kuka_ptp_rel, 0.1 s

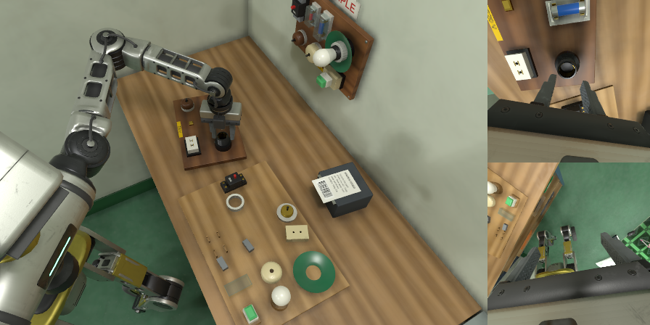R joints 149 45 -117 106 -48 97 -126, 352 -197 331, 0 0 -100, 0 -100 0, 110. L joints 55 108 -64 111 -83 79 101, 279 505 92, 0 0 -100, 100 10 0, 45. Torso joints 350. Base. Camera 499 -152 933, -13 55 -82, 98 22 -1

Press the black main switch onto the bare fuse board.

R: PTP_REL {A1 0.06, A2 0.04, A3 0.02, A4 0.03, A5 0.03, A6 0.04, A7 0.02}
L: PTP_REL {A1 -0.03, A2 -2.15, A3 1.35, A4 1.60, A5 -0.89, A6 1.20, A7 -4.07}
